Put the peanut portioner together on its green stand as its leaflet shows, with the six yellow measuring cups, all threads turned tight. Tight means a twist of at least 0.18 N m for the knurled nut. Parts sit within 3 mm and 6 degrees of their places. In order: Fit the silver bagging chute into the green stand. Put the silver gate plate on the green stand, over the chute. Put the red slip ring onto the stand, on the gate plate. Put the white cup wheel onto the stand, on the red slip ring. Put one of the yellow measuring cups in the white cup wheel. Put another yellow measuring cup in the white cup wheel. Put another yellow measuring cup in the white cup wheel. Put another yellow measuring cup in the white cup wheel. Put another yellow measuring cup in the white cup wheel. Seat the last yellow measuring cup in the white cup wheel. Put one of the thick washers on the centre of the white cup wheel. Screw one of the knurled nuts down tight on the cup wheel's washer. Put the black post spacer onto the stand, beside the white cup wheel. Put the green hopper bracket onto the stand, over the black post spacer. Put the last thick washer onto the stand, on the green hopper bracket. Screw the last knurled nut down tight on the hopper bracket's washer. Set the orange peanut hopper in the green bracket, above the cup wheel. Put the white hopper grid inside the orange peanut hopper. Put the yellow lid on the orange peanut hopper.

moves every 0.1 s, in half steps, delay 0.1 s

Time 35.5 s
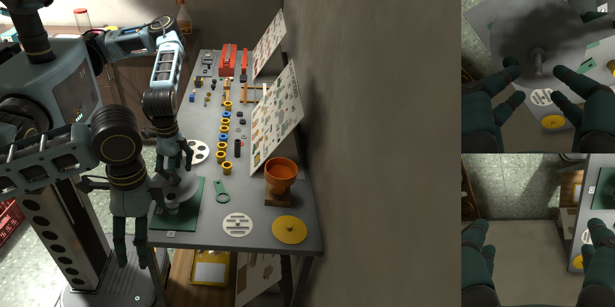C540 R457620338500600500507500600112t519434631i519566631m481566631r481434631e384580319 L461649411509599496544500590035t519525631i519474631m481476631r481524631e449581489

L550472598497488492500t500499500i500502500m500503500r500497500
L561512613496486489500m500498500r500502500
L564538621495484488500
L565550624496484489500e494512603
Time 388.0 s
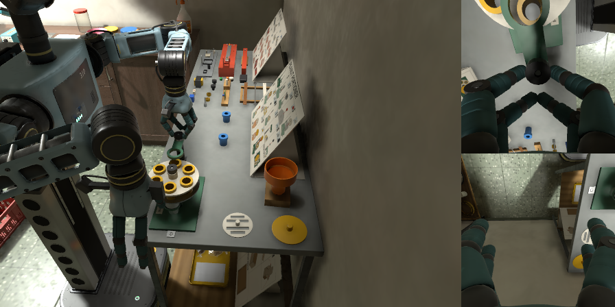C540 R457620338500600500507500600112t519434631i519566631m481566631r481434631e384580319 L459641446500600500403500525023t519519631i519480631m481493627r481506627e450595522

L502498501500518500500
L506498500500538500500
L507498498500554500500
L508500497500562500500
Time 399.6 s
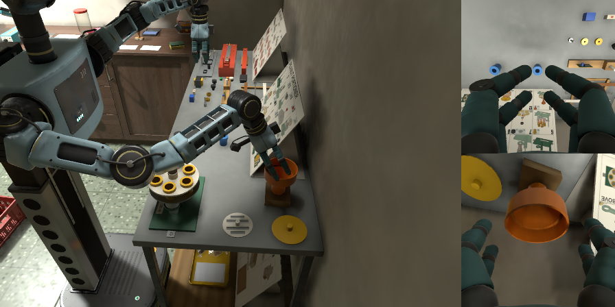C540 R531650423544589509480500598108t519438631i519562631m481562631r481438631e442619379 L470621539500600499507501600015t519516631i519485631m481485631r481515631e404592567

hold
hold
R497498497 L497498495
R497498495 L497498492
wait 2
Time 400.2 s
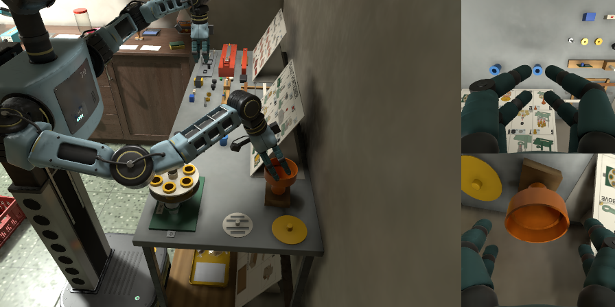C540 R531650422544589509480500598108t519438631i519562631m481562631r481438631e442619379 L470621538500600499507501600015t519516631i519485631m481485631r481515631e404592567

hold
hold
R506516500
R513534500
R519546503
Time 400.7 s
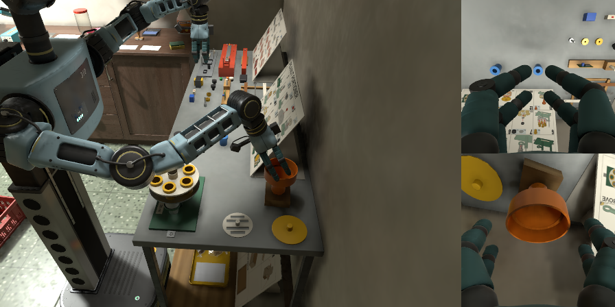C540 R531650422544589509480500598108t519438631i519562631m481562631r481438631e442619379 L470621538500600499507501600015t519516631i519485631m481485631r481515631e404592567

R520548501
R517542502
R513534500
R507520501
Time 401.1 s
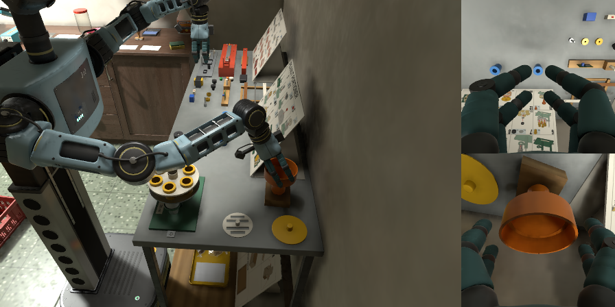C540 R535658423544589509480500598108t519438631i519562631m481562631r481438631e443619383 L470621538500600499507501600015t519516631i519485631m481485631r481515631e404592567

R501510498
hold
Rt500506500i500494500m500494500r500506500
Rt500512500i500488500m500488500r500512500
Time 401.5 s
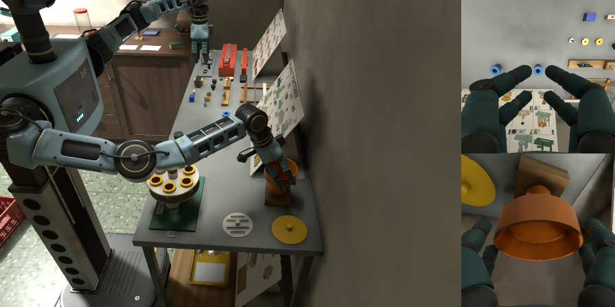C540 R536660423544589509480500598108t519438631i519562631m481562631r481438631e443619384 L470621538500600499507501600015t519516631i519485631m481485631r481515631e404592567

Rt500511500i500488500m500488500r500512500
Rt500511500i500488500m500488500r500512500
Rt500501500i500496501m500496501r500503501
Rt500504501i500491502m500491502r500508502
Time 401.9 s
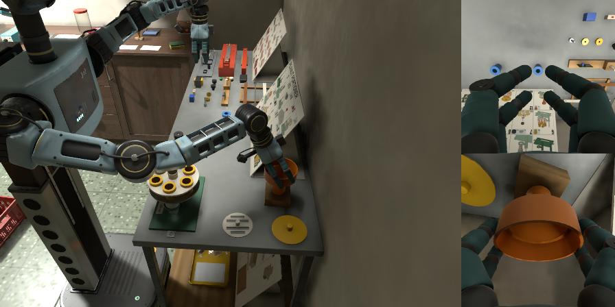C540 R536661423544589509480500598091t519447631i519554631m481554631r481446631e443619384 L470621538500600499507501600015t519516631i519485631m481485631r481515631e404592567

Rt500508501i500485502m500485502r500514502
Ri500485502m500485502r500515502
hold
Rt500509501
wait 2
R498478499
R497456497
R496420499
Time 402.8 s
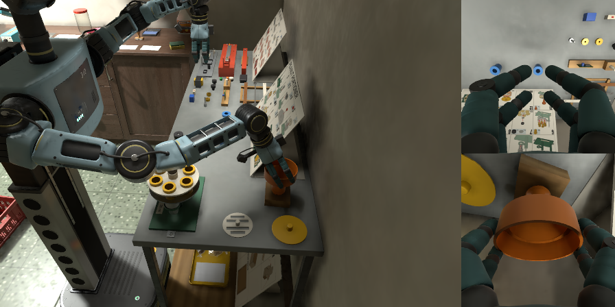C540 R536660423544589509480500598090t519447631i519553631m481553631r481447631e443619384 L470621538500600499507501600015t519516631i519485631m481485631r481515631e404592567

R487392500
R456386499501498498500
R418394501501496498500
R385412499500494500500
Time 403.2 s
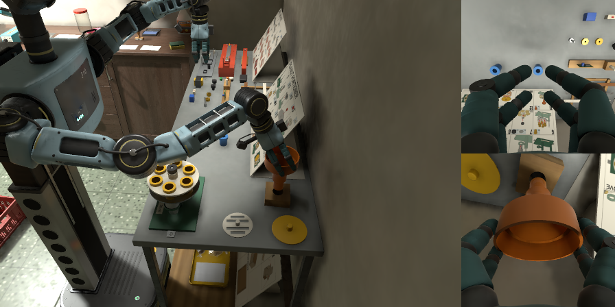C540 R534646424545589509480500598090t519447631i519553631m481553631r481447631e444614382 L470621538500600499507501600015t519516631i519485631m481485631r481515631e404592567

R368424497499494502500
R359430498499492502500
R355434500e483510440
R355434500500492503500e487482436
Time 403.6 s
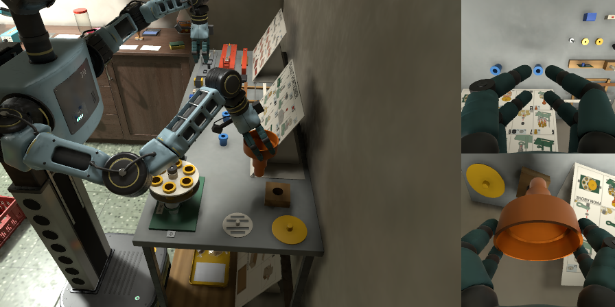C540 R516633424546588511477500597090t519447631i519553631m481553631r481447631e441618370 L470620538500600499507501600015t519516631i519485631m481485631r481515631e404592567

R355434500e488456431
R355434500499492504500e488434429
R355436500499492504500e487420436 L497498497
R352438500499492504500e484412442
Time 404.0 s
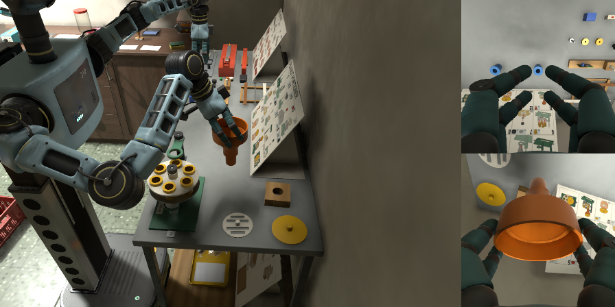C540 R494622424546588512474500596090t519447631i519553631m481553631r481447631e439613359 L470621538500600499507501600015t519516631i519485631m481485631r481515631e404592567

R354438501499492504500e479402448 Le503502500
R355444500e475400452
R362454500499494504500e468398457 Le503494500
R388480499e470422464
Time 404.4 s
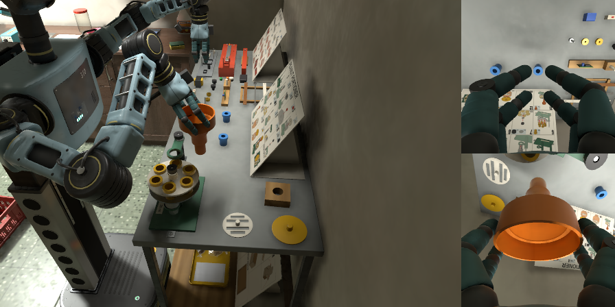C540 R472612425545588514470501595090t519447631i519553631m481553631r481447631e436599350 L470621538500600499507501600015t519516631i519485631m481485631r481515631e405592567

R420506497500496506500e475452473
R454516498e486482483
hold
hold
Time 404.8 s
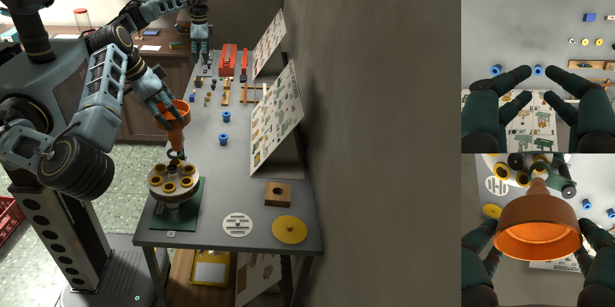C540 R457611425544589515468500595090t519447631i519553631m481553631r481447631e432589346 L470621538500600499507501600015t519516631i519485631m481485631r481515631e404592567

R494500498
hold
hold
R497500497
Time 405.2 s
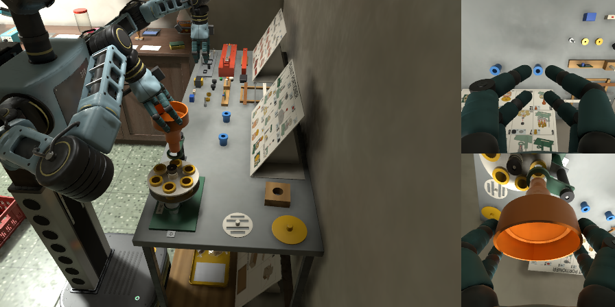C540 R457611425543589515468500595090t519447631i519553631m481553631r481447631e432589345 L470621538500600499507501600015t519516631i519485631m481485631r481515631e404592567

R497504497
R497510500
R496512499
R496514499
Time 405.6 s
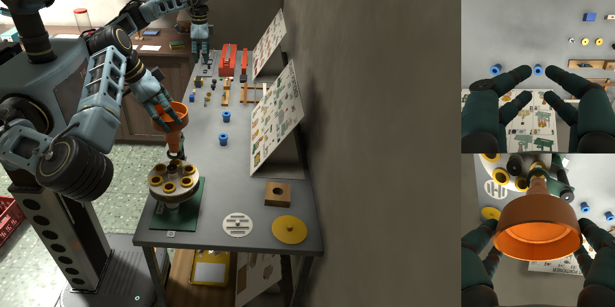C540 R456612425543589515468500595090t519447631i519553631m481553631r481447631e432589345 L470621538500600499507501600015t519516631i519485631m481485631r481515631e404592567

R496514499
R498514499
R498514499
R497514497
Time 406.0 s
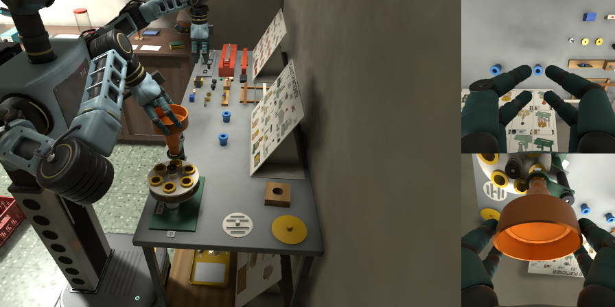C540 R456614425543589515468500595090t519447631i519553631m481553631r481447631e432590345 L470621538500600499507501600015t519516631i519485631m481485631r481515631e404592567

R497512497
R497512497
R497514497
R497514497
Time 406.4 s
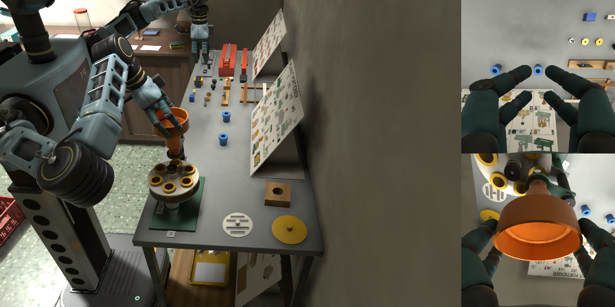C540 R456617425543589515468500595090t519447631i519553631m481553631r481447631e432592345 L470621538500600499507501600015t519516631i519485631m481485631r481515631e404592567

R497514497
R497514497
R497514497
R497514497
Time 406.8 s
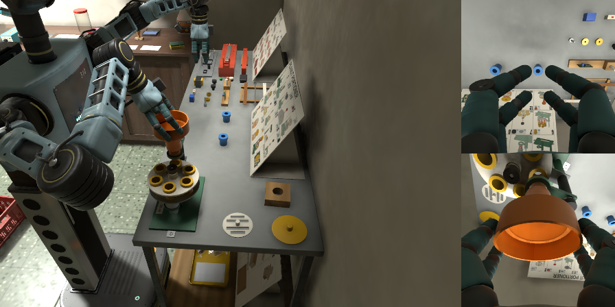C540 R456619425543589515468500595090t519447631i519553631m481553631r481447631e432593344 L470621538500600499507501600015t519516631i519485631m481485631r481515631e404592567

R497512497
R497514497
R497514497
R498514499
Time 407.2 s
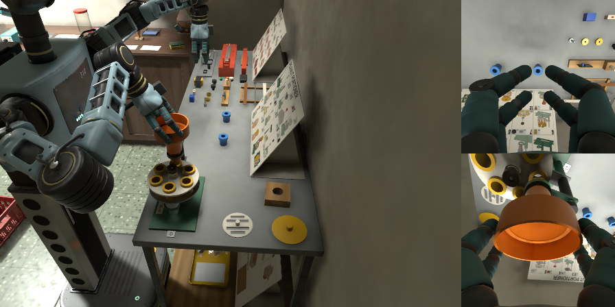C540 R456621425543589515468500595090t519447631i519553631m481553631r481447631e432594344 L470621538500600499507501600015t519516631i519485631m481485631r481515631e404592567

R498512499
hold
hold
hold
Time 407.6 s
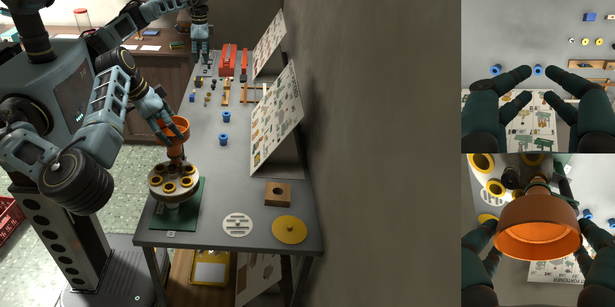C540 R456624425543589515468500595090t519447631i519553631m481553631r481447631e431595344 L470621538500600499507501600015t519516631i519485631m481485631r481515631e404592567

hold
Rt500506501i500491501m500491501r500509501
Rt500501500i500498500m500498500r500502500
Rt500498500i500502500m500502500r500498500
Rt500496500i500503500m500503500r500497500
Rt500495500i500504500m500504500r500496500
hold
R497500497
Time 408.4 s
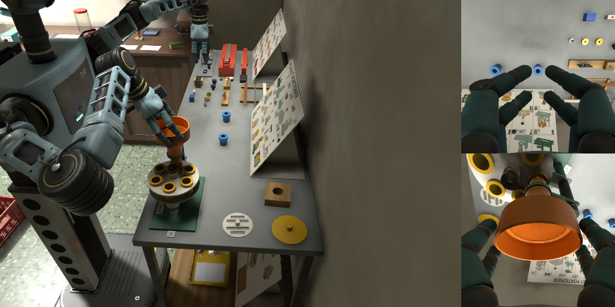C540 R456624425543589515468500595097t519443631i519557631m481557631r481443631e431595344 L470621538500600499507501600015t519516631i519485631m481485631r481515631e404592567

Ri500501500
R497494497
R497472497
R500446497t500509500i500491500m500491500r500509500
R508418491t500513500i500488500m500488500r500512500
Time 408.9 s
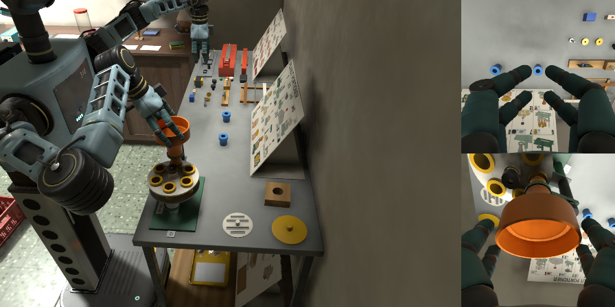C540 R456623425543589515468500595101t519441631i519559631m481558631r481441631e431595344 L470621538500600499507501600015t519516631i519485631m481485631r481515631e404592567

R525412480498500499500t500512500i500488500m500488500r500512500
R555438458t500512500i500502500m500488500r500512500
R582474439500500497500t500513500m500488500r500512500
R602504424501500496500t500512500i500506500m500488500r500512500
